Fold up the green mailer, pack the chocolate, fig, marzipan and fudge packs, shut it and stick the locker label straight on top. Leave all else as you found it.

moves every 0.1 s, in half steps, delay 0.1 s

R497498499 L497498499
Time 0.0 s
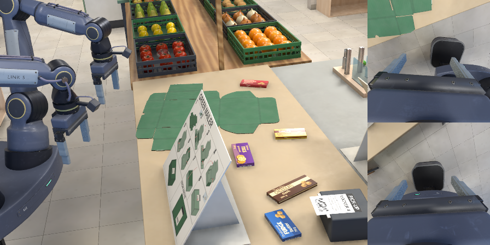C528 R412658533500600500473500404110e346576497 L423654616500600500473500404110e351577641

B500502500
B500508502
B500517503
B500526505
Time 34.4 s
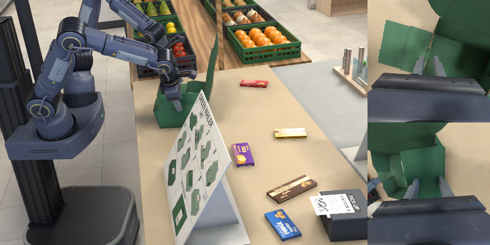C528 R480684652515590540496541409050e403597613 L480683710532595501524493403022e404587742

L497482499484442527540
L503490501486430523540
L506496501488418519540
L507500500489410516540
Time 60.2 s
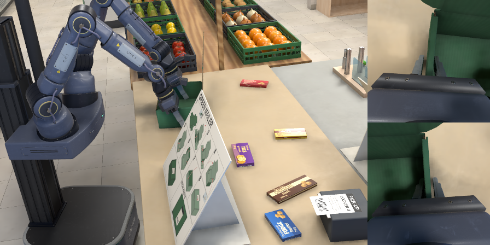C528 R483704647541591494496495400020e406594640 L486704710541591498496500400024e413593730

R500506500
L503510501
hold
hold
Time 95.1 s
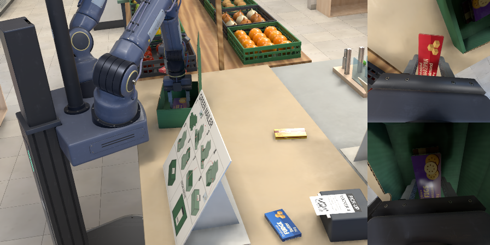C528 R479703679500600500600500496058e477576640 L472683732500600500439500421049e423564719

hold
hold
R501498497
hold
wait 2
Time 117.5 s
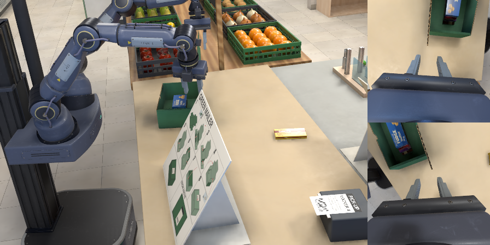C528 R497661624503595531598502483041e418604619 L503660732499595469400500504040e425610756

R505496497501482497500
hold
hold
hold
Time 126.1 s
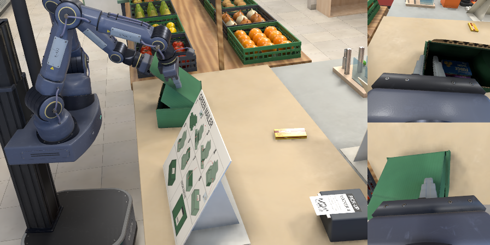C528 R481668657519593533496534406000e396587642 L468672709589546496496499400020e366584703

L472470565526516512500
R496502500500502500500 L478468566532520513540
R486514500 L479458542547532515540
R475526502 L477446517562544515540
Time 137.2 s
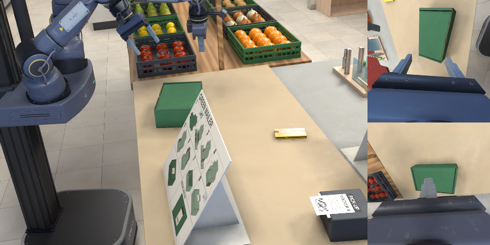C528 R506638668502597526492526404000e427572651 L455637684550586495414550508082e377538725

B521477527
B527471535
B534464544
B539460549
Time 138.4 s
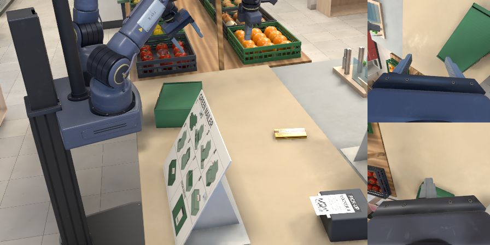C528 R553638693491597524534526409000e488572645 L501637686547587517419550470082e412538690

B529469537
B523476530
B515484520
B508491511
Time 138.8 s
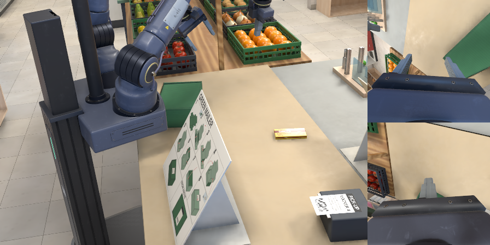C528 R562638701488597523542526413000e501572647 L510637689545587521422550463082e421538685

hold
hold
hold
hold
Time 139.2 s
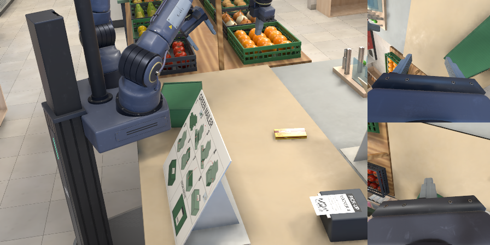C528 R562638702489597523542526413000e502572647 L510637689545586522422550462082e422538685

hold
hold
hold
R500506455502512499540
R503514411503524498540
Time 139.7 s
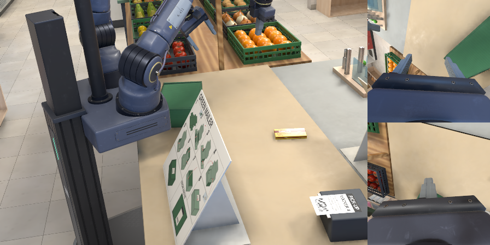C528 R562638701489597523542526413000e501570646 L510637689545587522422550462082e422538685

R502516387505530497540
R503518389503530498540
R505520388503532498527e483458454
R504518394503530498500
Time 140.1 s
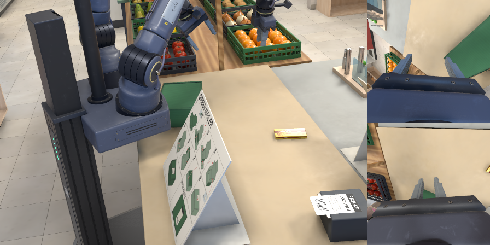C528 R563643678496596528522528407039e496558635 L510637689545587522422550462082e422538685

R501518390502530496500
R502516392503530498500
R504518391503530498500
R505518392503528498500
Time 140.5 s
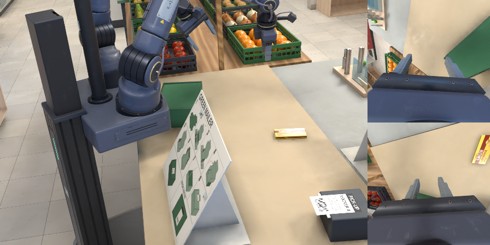C528 R564647655504595531501531405045e495551623 L510637689545587522422550462082e422538685

R503518389502530496500e501486457
R504516391503530498500e501490461
R503518389503530498500
R504518391503530498500
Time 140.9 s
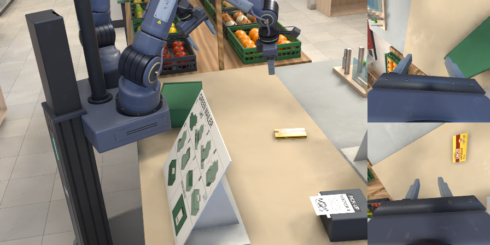C528 R566651632513594532481534408045e495549613 L510637689545587522422550462082e422538685

R502516392503530498500
R502516392503530498500
R503518389502530496500
R503518389502530496500
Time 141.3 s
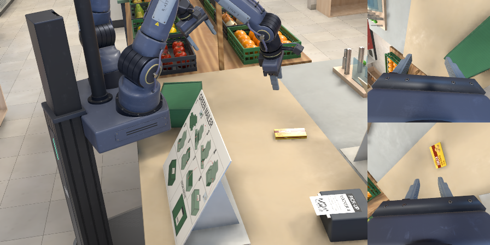C528 R567655609521593531462537415045e497548603 L510637689545587522422550462082e422538685

R503518389503530498500e521510466
R503518389503530498500e525514468
R502518392503528498500e526516467
R503518389503530498500
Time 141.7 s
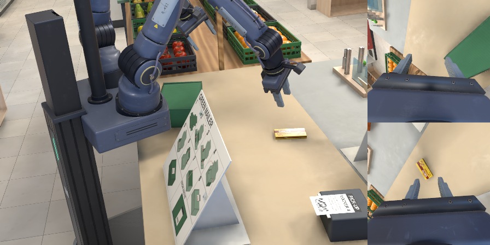C528 R568659585530591528445540426045e502551595 L510637689545587522422550462082e422538685

R504516391502530496500
R503516389502532496500
R503516389503530498500
R501518390503530498500
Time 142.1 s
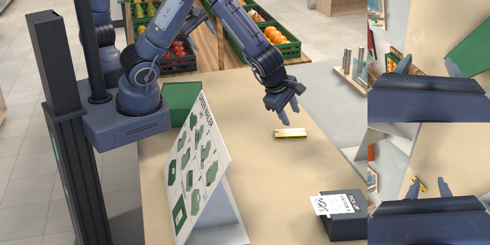C528 R569663562537590523431543441045e508556586 L510637689545587522422550462082e422538685

R501518390502530496500e533538462
R500518388504530495500e535542461
R501516390505530497500
R503516389503530498500
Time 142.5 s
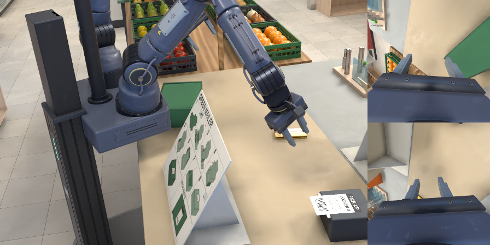C528 R570668538543589517421546459045e515565577 L510637689545587522422550462082e422538685

R502516392502530496500
R500516388502530496500
R500516388502530496500
R501518390503530498500
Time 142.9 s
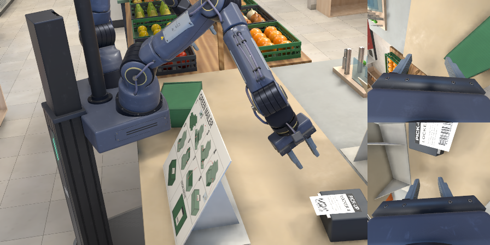C528 R571672514547588509415548478045e520576566 L510637689545587522422550462082e422538685

R500518388503530498500e513568446
R501516400502528496500e507562451
R499508439501518497500e503540467
R498500478
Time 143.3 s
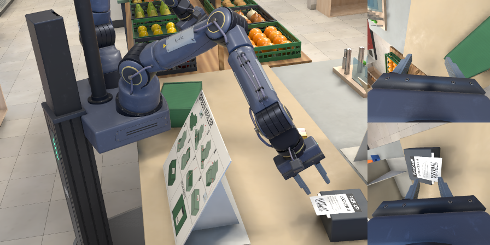C528 R572676492549587502413549498045e521588556 L510637689545587522422550463082e422538685

hold
hold
R498496501
hold
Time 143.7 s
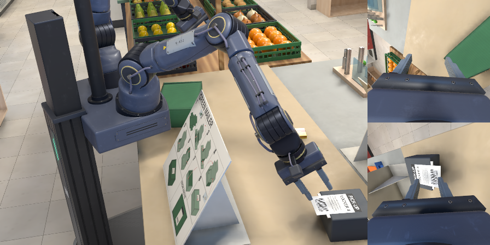C528 R572676491550587501413550498045e521588556 L510637689545587522422550462082e422538685

R498496501
R497494502
hold
hold
hold
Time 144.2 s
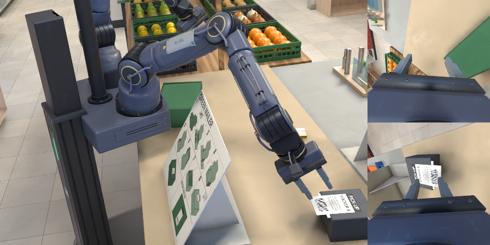C528 R572675491550587501413550498045e521588557 L510637689545587522422550462082e422538685

R496524512
R494548520
R496554517
R500542504
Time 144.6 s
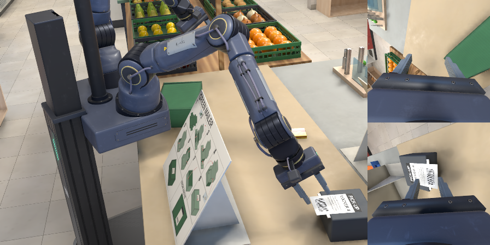C528 R572683494550587501413550498045e522590556 L510637689545587522422550462082e422538685

R506532501
R511522502
R513510501
R512500500
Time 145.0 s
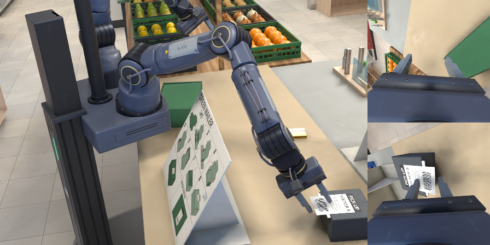C528 R574689494550587501413550498045e524595555 L510637689545587522422550462082e422538685

R507488500
R506480501
R503476501
R501478502502502499460
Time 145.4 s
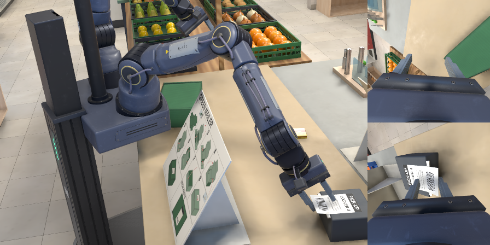C528 R576686494550587501413550498045e524594556 L510637689545587522422550462082e422538685

R501482502500500500460
R500486500500500500460
hold
hold
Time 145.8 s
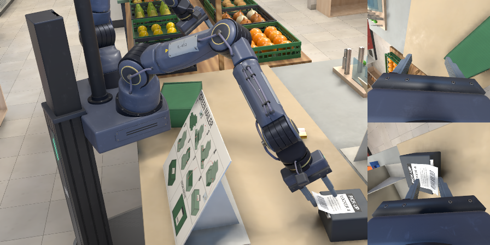C528 R576684494550587501413550499029e523592556 L510637689545587522422550462082e422538685

R497498502499500498471
hold
hold
hold
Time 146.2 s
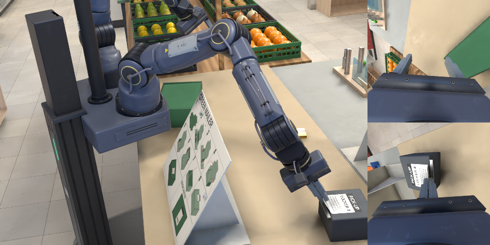C528 R576684494550587500413550499000e523592556 L510637689545587522422550463082e422538685

hold
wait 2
R510478501
R520458502e504494510
R530444502
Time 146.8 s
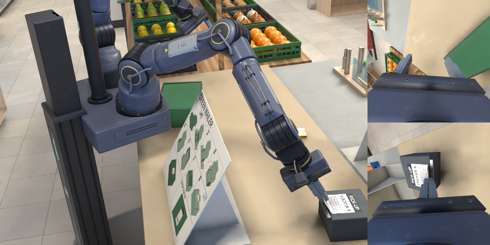C528 R577681494550587501413550499000e523591558 L510637689545587522422550463082e422538685

R523448499
R525446498
R526446500
R527430504
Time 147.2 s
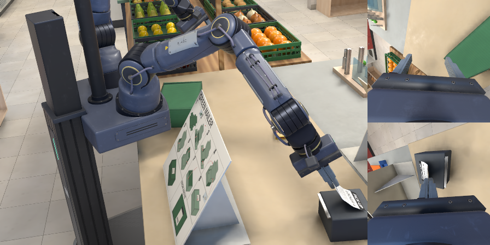C528 R583670494550587501413550499000e523589559 L510637689545587522422550462082e422538685

R519414512500498500500
R502420544501494497500e490448537
R481442578502492496500
R472454598501490494500
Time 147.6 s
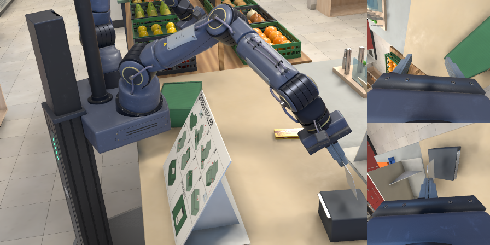C528 R586655500551586502414551497000e521577567 L510637689545587522422550462082e422538685

R467458601500488496500
R467460601501488497500
R467460604502488496500e445426551
R467460604502488496500
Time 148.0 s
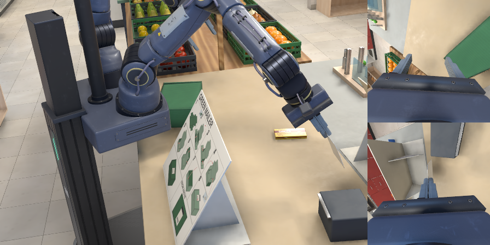C528 R580646521553584507416554490000e510560579 L510637689545587522422550462082e422538685

R467462604502486496500
R467462601502486496500
R468460603501488497500
R468458603500488496500e402452506
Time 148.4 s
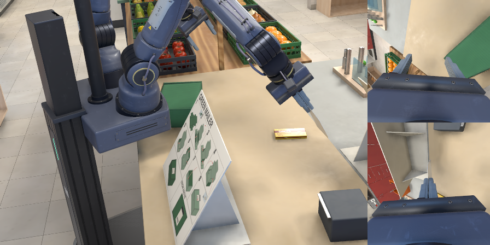C528 R573638543555582513419557483000e492546584 L510637689545587522422550462082e422538685

R468460599502488496500e392462476
R471468585503490498500e394480442
R475474573502492499500e400498414
R478476566501492497500e417514410
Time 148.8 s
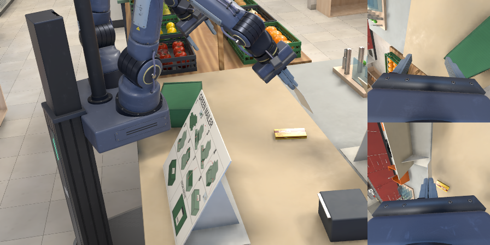C528 R567631562556581518422559478000e470542573 L510637689545587522422550462082e422538685

R477468579501490494500e427518423
R471460592500490496500e440514450
R467458601500488496500
R467460601501488494500
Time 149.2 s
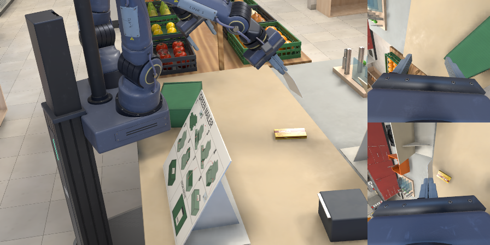C528 R562625580557579522426561473000e457545561 L510637689545587522422550462082e422538685

R467460604502488496500
R469460600502488496500
R477472569501492497500
R488490529
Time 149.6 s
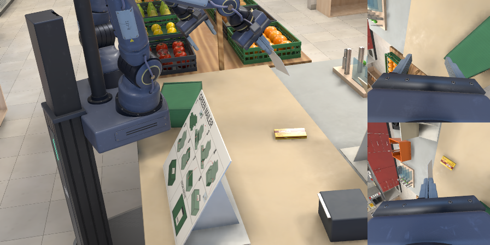C528 R556617601558577527431564467000e452545560 L510637689545587522422550462082e422538685

hold
hold
hold
hold
